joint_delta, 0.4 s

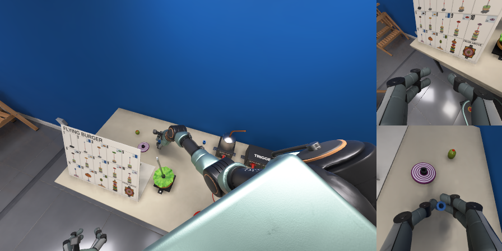R joints 22 -3 53 22 -44 26, 635 -136 909, 51 31 -80, 73 -65 22, 7, tips 0 -12 145, 12 9 145, -12 16 147. L joints -51 2 135 0 -37 69, 321 240 1046, 73 0 -69, -26 -93 -27, 32, tips 0 25 146, 12 -24 147, -12 -24 147. Torso joints 945. Base. Head -30 52. Camera 117 -37 1700, 53 -31 -79, -50 -87 0

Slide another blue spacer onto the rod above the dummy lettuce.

R420507768500293496493t500503499i500500500m500495498 L501500500500499500501t500500500i500500500m500500500
